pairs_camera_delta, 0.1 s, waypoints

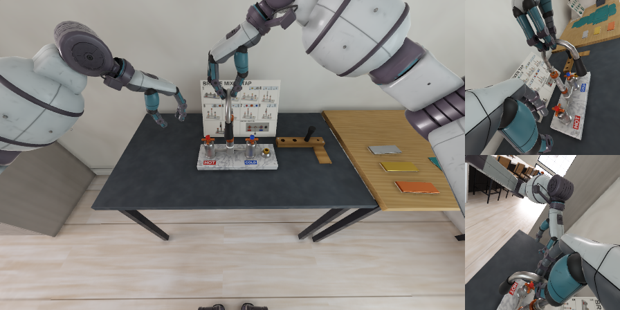R -14 -195 476, -2 64 77, -100 -2 -1, 11, tips 21 41 153, 33 72 155, 9 72 154. L -211 -126 535, 0 65 76, -70 54 -46, 40, tips 21 -28 153, 34 -88 155, 9 -88 155. Base. Head 0 50. Camera 1412, 0 -64 -77

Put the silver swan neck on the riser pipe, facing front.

R: position x=+0 y=+2 z=+2 rotation rx=+0.2 ry=+0.2 rz=-0.2 grip=-11 thumb thumb_x=+0 thumb_y=+15 thumb_z=-5 index index_x=-1 index_y=-7 index_z=-3 middle middle_x=-1 middle_y=-8 middle_z=-4 | L: position x=+1 y=+0 z=+0 rotation rx=+0.1 ry=-0.2 rz=-0.1 grip=-1 thumb thumb_x=+0 thumb_y=+0 thumb_z=+0 index index_x=+0 index_y=+0 index_z=+0 middle middle_x=+0 middle_y=+0 middle_z=+0 | base forward=+0 left=+0 turn_left=+0.0 | head pan=+0.0 tilt=+0.7
